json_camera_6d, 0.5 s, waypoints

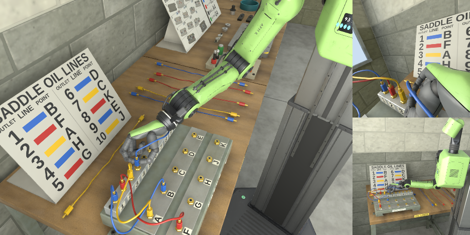R -111 133 753, -16 98 -12, -99 -16 1, 2, tips 18 35 105, 18 59 107, 6 45 63, -11 43 56. Base. Camera 706, 3 -76 -65
{"arm": {"position": [-0.111, 0.133, 0.753], "rotation": [0.006, -0.122, -0.993, -0.987, -0.157, 0.014], "gripper": 0.002, "thumb": [0.018, 0.035, 0.105], "index": [0.018, 0.059, 0.107], "middle": [0.006, 0.045, 0.063], "ring": [-0.011, 0.043, 0.056]}, "base": [0.000, 0.000, 0.000]}

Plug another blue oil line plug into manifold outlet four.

{"arm": {"position": [-0.110, 0.138, 0.762], "rotation": [-0.007, 0.027, -1.000, -0.990, -0.139, 0.003], "gripper": 0.000, "thumb": [0.020, 0.054, 0.095], "index": [0.022, 0.041, 0.095], "middle": [0.006, 0.046, 0.062], "ring": [-0.011, 0.043, 0.056]}, "base": [0.000, 0.000, 0.000]}
